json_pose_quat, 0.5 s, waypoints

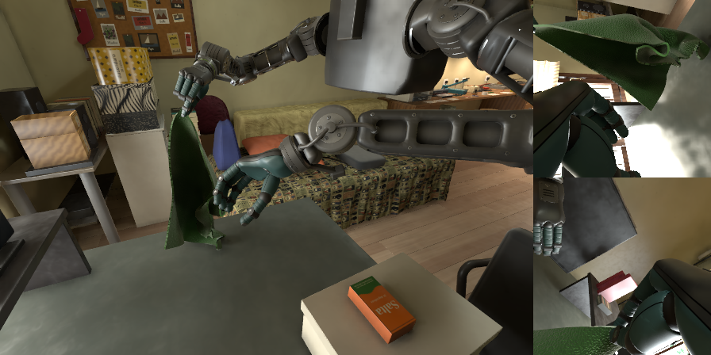R 562 -51 430, 57 22 -79, 28 86 44, 0, tips 16 41 123, 17 53 125, 6 45 63, -10 43 56. L 535 230 299, 68 19 -70, -27 96 0, 41, tips 15 -19 124, 21 -75 125, 4 -76 125, -12 -76 122. Base. Camera 639 584 563, -38 -80 -47, -90 43 -2
{"right": {"position": [0.562, -0.051, 0.430], "rotation": [0.267, 0.202, 0.925, 0.177], "gripper": 0.000, "thumb": [0.016, 0.041, 0.123], "index": [0.017, 0.053, 0.125], "middle": [0.006, 0.045, 0.063], "ring": [-0.010, 0.043, 0.056]}, "left": {"position": [0.535, 0.230, 0.299], "rotation": [0.381, -0.124, 0.915, 0.052], "gripper": 0.041, "thumb": [0.015, -0.019, 0.124], "index": [0.021, -0.075, 0.125], "middle": [0.004, -0.076, 0.125], "ring": [-0.012, -0.076, 0.122]}, "base": [0.000, 0.000, 0.000]}

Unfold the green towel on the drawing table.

{"right": {"position": [0.620, -0.072, 0.507], "rotation": [0.255, 0.253, 0.906, 0.223], "thumb": [0.018, 0.068, 0.110], "index": [0.022, 0.026, 0.110]}, "left": {"position": [0.534, 0.218, 0.294], "rotation": [0.386, -0.115, 0.914, 0.051], "middle": [0.004, -0.075, 0.125]}}
